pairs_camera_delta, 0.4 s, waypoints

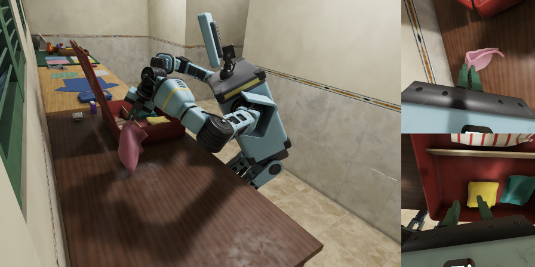R -254 -193 1375, -12 91 40, -74 -35 58, 40. L -281 -62 954, -55 68 49, 84 46 30, 5. Base. Camera 654, 6 -89 -45

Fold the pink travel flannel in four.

R: position x=+0 y=+0 z=+0 rotation rx=+0.0 ry=+0.0 rz=+0.1 | L: position x=+20 y=-59 z=-18 rotation rx=+2.2 ry=-7.7 rz=+4.5 grip=-1 | base forward=+0 left=+0 turn_left=+0.0
